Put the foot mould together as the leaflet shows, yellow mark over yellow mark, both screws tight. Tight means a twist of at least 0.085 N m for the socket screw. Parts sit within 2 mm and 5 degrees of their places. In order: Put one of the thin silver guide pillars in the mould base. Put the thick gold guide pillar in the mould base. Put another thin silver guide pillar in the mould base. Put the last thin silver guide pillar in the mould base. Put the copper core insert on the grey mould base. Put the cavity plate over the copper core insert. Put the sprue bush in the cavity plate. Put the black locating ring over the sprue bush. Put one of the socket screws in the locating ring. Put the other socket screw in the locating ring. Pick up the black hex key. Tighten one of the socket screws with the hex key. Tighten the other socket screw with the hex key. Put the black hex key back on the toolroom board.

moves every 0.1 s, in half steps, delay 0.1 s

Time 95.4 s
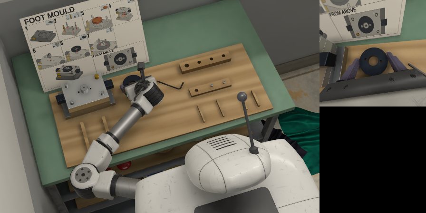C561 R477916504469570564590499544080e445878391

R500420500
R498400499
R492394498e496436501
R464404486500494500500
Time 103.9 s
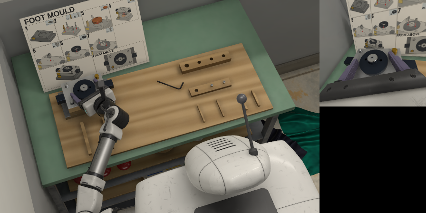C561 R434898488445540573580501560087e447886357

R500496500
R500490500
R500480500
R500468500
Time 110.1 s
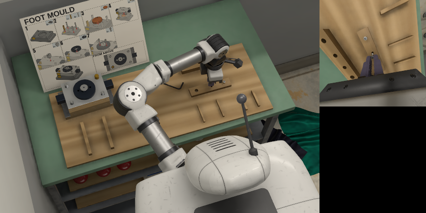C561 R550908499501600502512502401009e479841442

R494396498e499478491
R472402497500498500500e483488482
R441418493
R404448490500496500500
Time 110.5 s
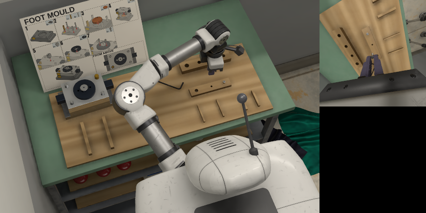C561 R547888498501600502513502401009e478835440

R380476486499494502500
R368498485499492502500
R366502484500494500500
R366502484500494500500
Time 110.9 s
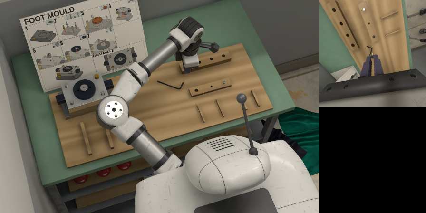C561 R524883495501600502517502401009e467834427

R366500486499494502500
R368500486499494502500
R368500485500494500500
R366500484500492500500
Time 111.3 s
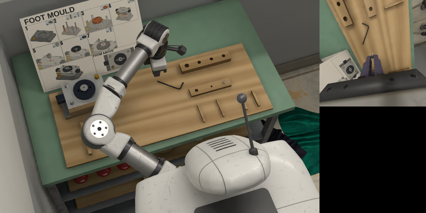C561 R497883493500600502521502402009e457837413

R366500484499492502500e478498445
R368500486499494502500e484496453
R368498485500494500500e486500460
R368500485500494500500
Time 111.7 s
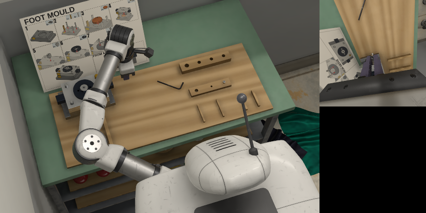C561 R470883490500600502525502403009e451838402

R368500485499494502500
R368500485499494502500
R372502486499494502500
R392516488500494500500
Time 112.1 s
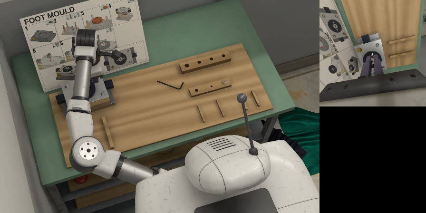C561 R443883486500600502529502404009e449839397

R419528490
R455534496501498503500
R484530499
R497518501
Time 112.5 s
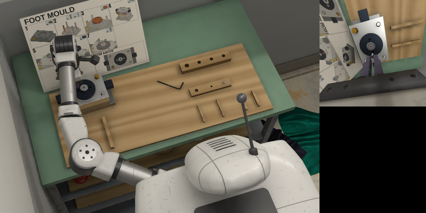C561 R429888485500600502532502405009e448843396

hold
hold
R502500501
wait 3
R501504498
R499510497498498499500
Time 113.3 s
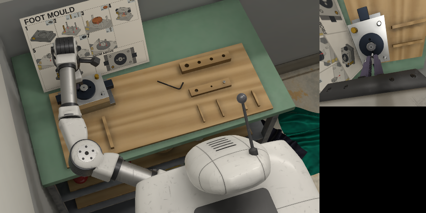C561 R429890485499600502532502405009e448844396

R499514497
R499516497
R501514498
R500512500
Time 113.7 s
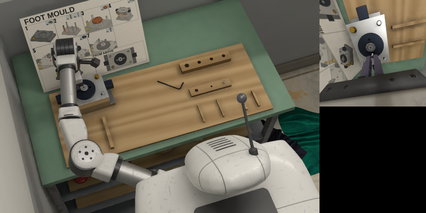C561 R429892485499600501533502405009e448845396

R500510500
R500510500
R500510500
R500512500
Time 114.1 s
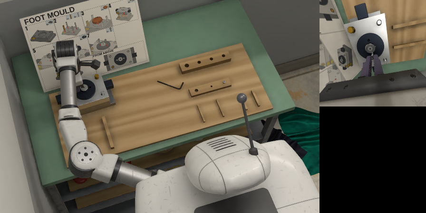C561 R429894484499600501533502405009e447846396

R500512500
R498512499
R500508500
hold
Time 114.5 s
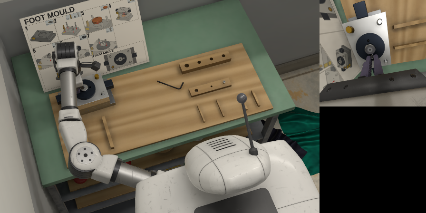C561 R429897484499600501533502405009e447847396

hold
R500502500501500498511
hold
hold
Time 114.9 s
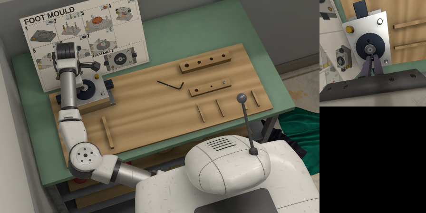C561 R429897485500600502533502406009e447847395

hold
hold
hold
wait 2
R500488500500500500508
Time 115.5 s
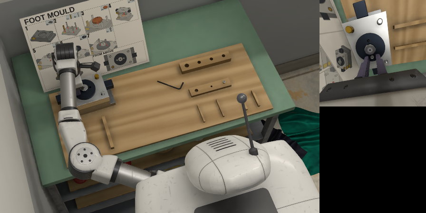C561 R429897484500600502533502406020e447848395

R504474501
R526460504500498500500
R553458507500496500500
R589476512499492502500
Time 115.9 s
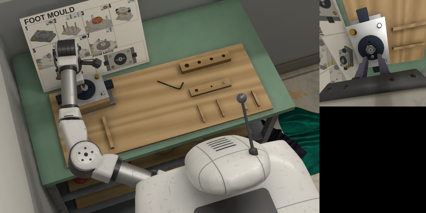C561 R432892485500600502534502406028e447846396

R617500517498490499500
R632512520498488499500
R635514519500488500500
R637514519500488500500
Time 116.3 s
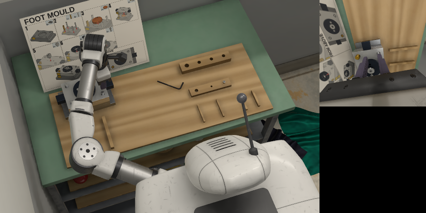C561 R455891488500600501540501408028e449842397

R637514519501488498500
R635514519501488498500
R635514519501488498500
R635514519500488500500
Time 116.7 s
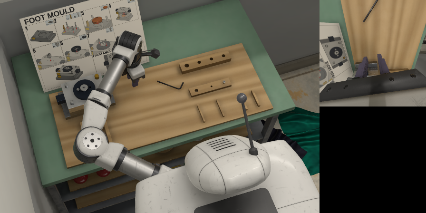C561 R482894492500600502548502412028e451841405

R634514520500488500500
R634514520501488498500
R635514519499488497500
R635512519501488498500
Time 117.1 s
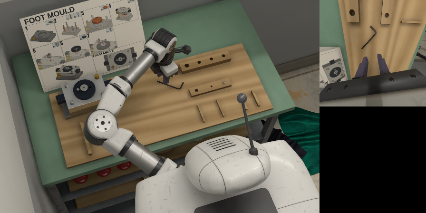C561 R509897496500600502555501417028e458839418

R635512519500488500500
R635514519500488500500
R637514519500488500500
R635512519501488498500
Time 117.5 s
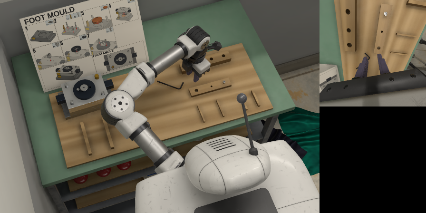C561 R537900499500600501562501422028e470838434

R631514517501490498500
R611526515501490498500
R584538513
R546540509500496500500
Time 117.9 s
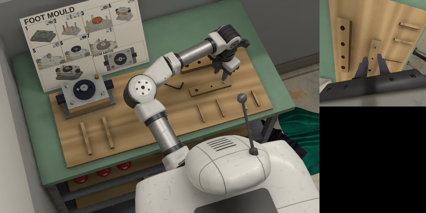C561 R561904503501600501568500426028e487839447

R518532504
R502520501
hold
hold
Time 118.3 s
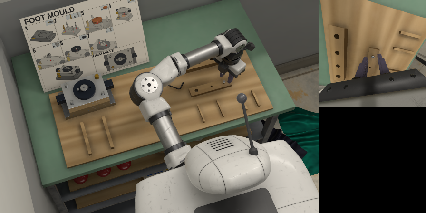C561 R565910503501600500568500427028e492842451

hold
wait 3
R498510499502500501500
R498520499
R498528499
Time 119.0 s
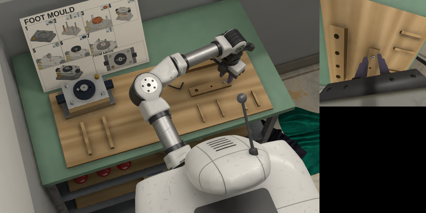C561 R565911503501600501568501427028e491843451

R500526500501498498500
R500516500
R498506499
hold
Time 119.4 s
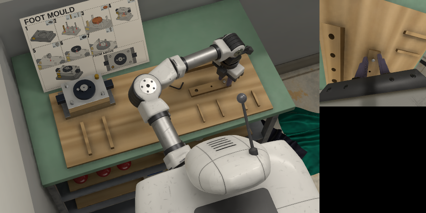C561 R565915503501600502569500428028e491845451

hold
hold
R500500500500500500472
hold
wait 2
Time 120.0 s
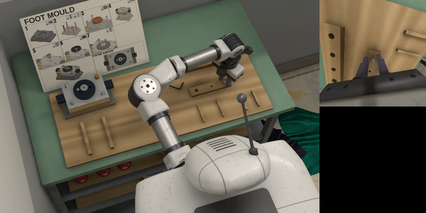C561 R565915503501600502569500428018e490845451

hold
hold
hold
hold
R500488500
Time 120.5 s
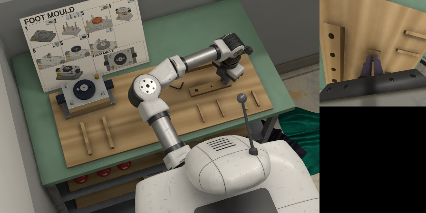C561 R565915503501600502569500428008e490845451

R500472500
R500444500
R501422498
R500404500
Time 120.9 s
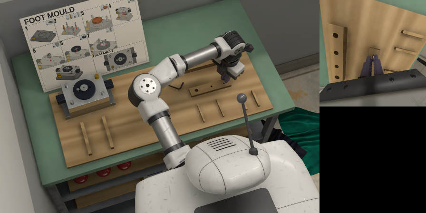C561 R565910503501600502569500428008e490842450

R492398498500502500500
R464406495500504500500
R432424490500508500500e454496468
R396456489499510502500e429518458
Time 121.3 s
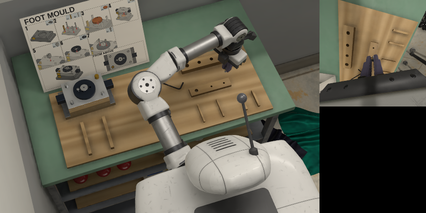C561 R562890503501600502568501427008e489833447

R378486488499512502500
R368500485497512501500
R366502484498514499500
R366500484500514500500
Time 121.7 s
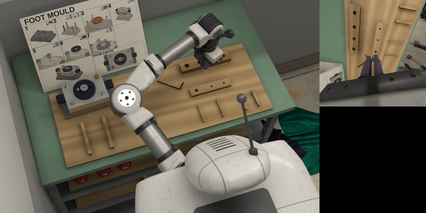C561 R539885500501600502562501422008e474836436

R366502484499512502500
R366500484499512502500e448500428
R366500486499512502500
R366500484500514500500
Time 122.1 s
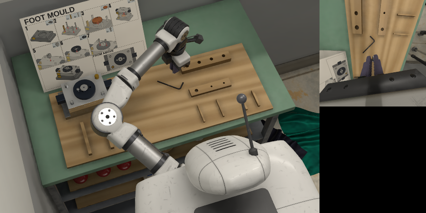C561 R513885497501600502555501416008e461838422

R368500485500514500500
R368500485500512500500
R368500485499512502500
R366500484499514502500
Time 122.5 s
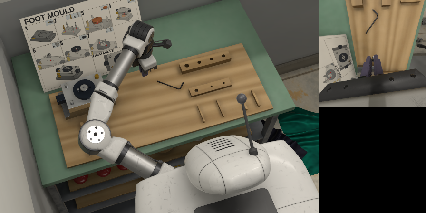C561 R486885494501600502547502412008e453841409

R368500485499514502500
R368500485499512502500
R373502484499512502500
R393514486501510503500
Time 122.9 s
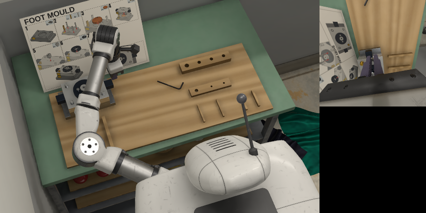C561 R459884491500600502538501408008e450843402

R419528490502508501500
R455536496
R482532498
R499518502
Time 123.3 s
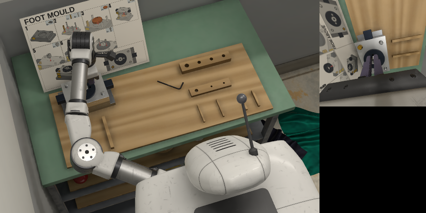C561 R442889489501600502533502406008e448847399

R502506501
hold
hold
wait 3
R499506502499502502500
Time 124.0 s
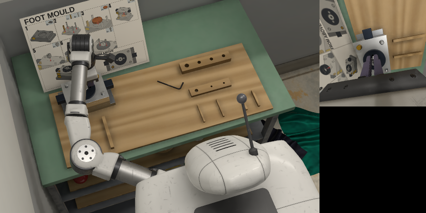C561 R441891489500600502533502406008e448848399

R499510502497502501500
R500514500
R500512500
R500510500
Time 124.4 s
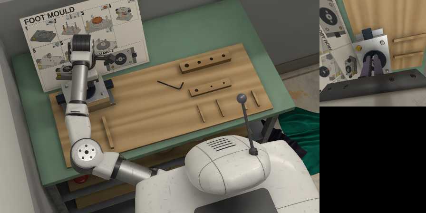C561 R441893489500600501532501405008e448848399

R500508500
R500510500
R500512500
R500514500
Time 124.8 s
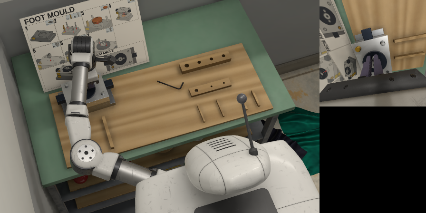C561 R441895489500600501532501405008e448849399

R500514500
hold
hold
R500504500500500500512
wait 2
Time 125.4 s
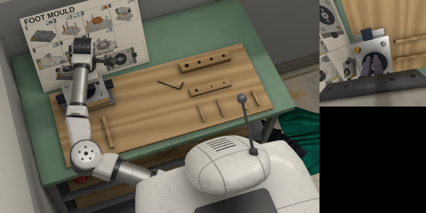C561 R441897489499600502532502405008e447850399

hold
hold
hold
hold
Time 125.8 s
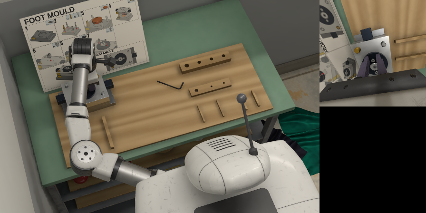C561 R441897489499600502532502405020e447851399

hold
R500488500500500500493
R504474499
R522462503500506500500
R549462505500514500500
